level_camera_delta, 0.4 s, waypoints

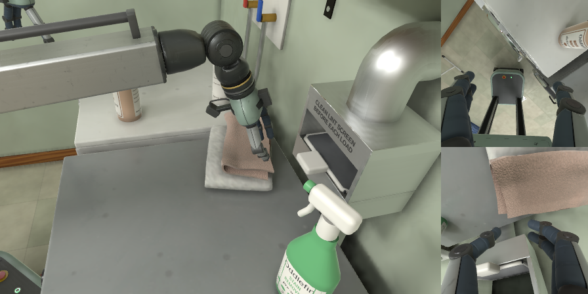R 114 429 516, 42 90 5, 10 -10 99, 44, tips 0 -31 146, 12 30 147, -12 30 147. L -475 345 806, 0 100 0, 86 0 -51, 126, tips 0 75 145, 12 -74 147, -12 -74 147. Camera 563, 3 65 76, 100 -5 0

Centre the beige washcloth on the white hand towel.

R497557502507510500499t500499500i500499500m500499500 L500500500500500500500
